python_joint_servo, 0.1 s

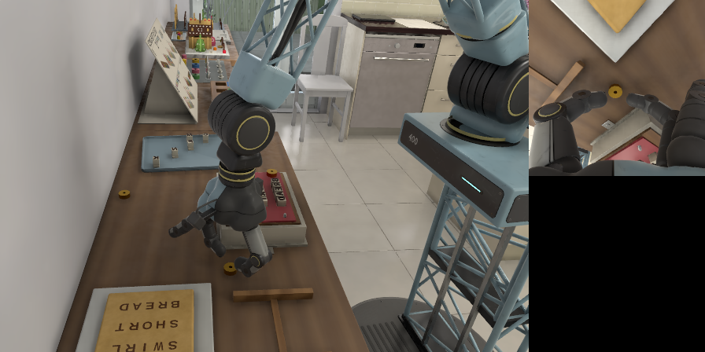R joints -14 36 -1 119 -3 24 70, 618 115 26, 3 -3 -100, 59 -81 4, 30, tips 0 -28 157, 30 122 159, 0 25 160, -30 124 157. Torso joints 531. Base. Camera 728 715 545, -23 -84 -48, -97 23 7
arm.servo_j([-0.243, 0.626, -0.026, 2.073, -0.054, 0.421, 1.213])
arm.gripper.move(0.030)
arm.move_thumb(0.000, -0.028, 0.157)
arm.move_index(0.030, 0.122, 0.159)
arm.move_middle(0.000, 0.025, 0.160)
arm.move_ring(-0.030, 0.124, 0.157)
torso.move(0.531)
base.move(0.000, 0.000, 0.000)

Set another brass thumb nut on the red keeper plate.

arm.servo_j([-0.253, 0.642, -0.035, 2.076, -0.059, 0.398, 1.220])
arm.move_thumb(0.000, -0.027, 0.157)
arm.move_index(0.030, 0.125, 0.156)
